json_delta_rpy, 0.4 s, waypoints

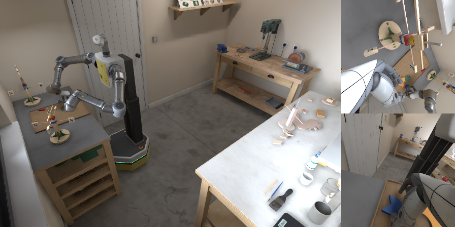R 424 -351 904, -8 -26 -96, -96 28 0, 37, tips 13 14 128, 16 88 129, 7 47 80, -11 44 72. L 538 132 1149, -12 -99 0, -19 2 98, 23, tips 15 -31 134, 25 -70 135, 7 -71 135, -10 -43 71. Base. Camera 797 1778 2081, -53 -61 -59, -76 65 0

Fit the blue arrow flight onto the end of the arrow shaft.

{"right": {"position": {"x": 0.1, "y": 0.5, "z": -26.5}, "rotation": {"roll": 0.0, "pitch": -0.1, "yaw": 0.1}, "thumb": {"thumb_x": -0.1, "thumb_y": 0.0, "thumb_z": -0.5}, "index": {"index_x": -0.7, "index_y": -0.5, "index_z": -0.1}, "middle": {"middle_x": 0.0, "middle_y": 0.7, "middle_z": -0.5}, "ring": {"ring_x": 0.0, "ring_y": 0.0, "ring_z": 0.3}}, "left": {"position": {"x": 0.2, "y": -0.1, "z": 0.0}, "rotation": {"roll": -0.1, "pitch": 0.0, "yaw": 0.0}, "grip": 0.23, "thumb": {"thumb_x": 0.4, "thumb_y": 0.4, "thumb_z": 0.1}, "index": {"index_x": 0.0, "index_y": -0.2, "index_z": 0.8}, "middle": {"middle_x": 0.0, "middle_y": 0.3, "middle_z": 0.4}, "ring": {"ring_x": 0.0, "ring_y": 0.0, "ring_z": 0.1}}}
